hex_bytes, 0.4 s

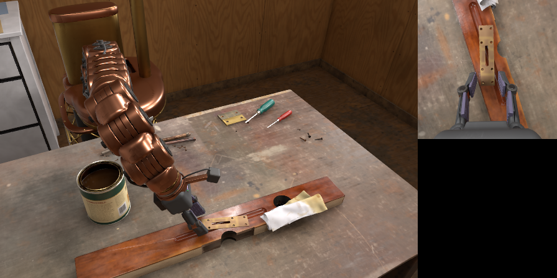R -17 644 498, 44 90 6, 12 0 -99, 44. Camera 697, 0 63 78, 100 -1 0

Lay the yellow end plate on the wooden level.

8E378569A7D67FF84A1F4
